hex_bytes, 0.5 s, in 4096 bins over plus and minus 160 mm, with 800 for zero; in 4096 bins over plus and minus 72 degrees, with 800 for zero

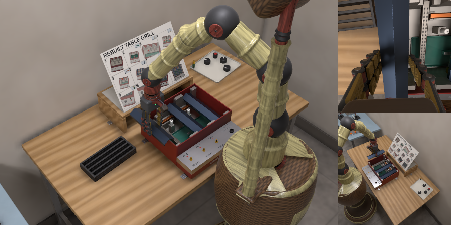R -74 1311 1246, 0 100 -1, 76 1 65, 55. Base. Camera 1503, 0 70 71, 100 0 0

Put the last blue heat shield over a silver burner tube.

768BCC89C800800800A80800800800
